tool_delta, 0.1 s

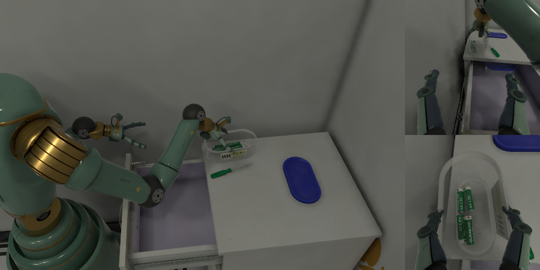R 77 781 742, 63 77 12, 19 0 -98, 78, tips 0 -45 97, 0 44 96. L -190 732 725, 94 31 14, 14 0 -99, 83, tips 0 50 96, 0 -49 97. Camera 1481, -1 71 70, 100 1 0

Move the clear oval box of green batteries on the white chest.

R497500503500499499485t500523503i500462497 L500500500
